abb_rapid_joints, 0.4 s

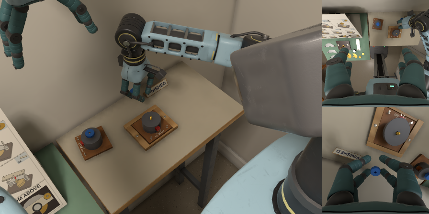R joints 69 18 -65 65 -116 96 109, 575 -117 82, 0 0 -100, -38 92 0, 17, tips 18 -17 131, 19 16 131, -19 19 132, -19 -18 132. L joints 132 14 -100 58 -55 111 -43, 485 86 446, 0 0 -100, 0 -100 0, 112, tips 19 66 131, 19 -66 131, -19 -66 131, -19 66 131. Torso joints 727. Base. Camera 46 187 765, 51 -36 -78, -62 -78 -4
T_ROB_R: MoveAbsJ [69.1,18.0,-65.4,64.9,-115.9,96.4,108.6], vmax, fine, tool0;
T_ROB_R: g_MoveTo 16.5;
T_ROB_R: Set_thumb [18.4,-16.6,130.5];
T_ROB_R: Set_index [18.6,16.2,130.8];
T_ROB_R: Set_middle [-18.6,18.7,131.8];
T_ROB_R: Set_ring [-18.6,-18.3,131.7];
T_ROB_L: MoveAbsJ [131.9,13.9,-100.3,58.3,-54.8,111.1,-42.6], vmax, fine, tool0;
T_ROB_L: g_MoveTo 111.7;
T_ROB_L: Set_thumb [18.6,66.1,131.0];
T_ROB_L: Set_index [18.6,-66.1,131.1];
T_ROB_L: Set_middle [-18.6,-66.1,131.0];
T_ROB_L: Set_ring [-18.6,66.1,131.0];
Set_torso [726.9];
Set_base [0.0,0.0,0.0];

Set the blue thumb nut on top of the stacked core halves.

T_ROB_R: MoveAbsJ [70.6,20.6,-69.6,70.4,-111.7,95.5,66.6], vmax, fine, tool0;
T_ROB_R: g_MoveTo 16.9;
T_ROB_R: Set_thumb [18.4,-16.8,130.6];
T_ROB_R: Set_index [18.6,16.2,131.0];
T_ROB_R: Set_middle [-18.6,7.6,127.8];
T_ROB_R: Set_ring [-18.6,-8.3,127.7];
Set_base [0.1,0.0,0.0];
